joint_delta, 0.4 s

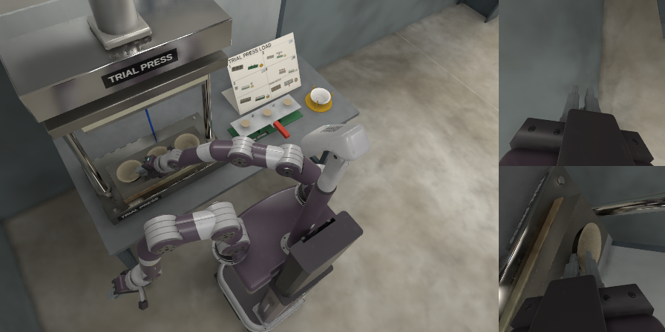R joints -46 51 25 49 5 5 -95, 547 311 972, 53 55 -65, 45 47 76, 16. L joints 75 12 53 104 0 -35 -90, 176 608 912, 19 68 -70, -18 -68 -71, 15. Torso joints 719. Base. Camera -242 417 2209, 39 -34 -85, -57 -82 7

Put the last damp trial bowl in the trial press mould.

R498468515541442477563500 B500500500
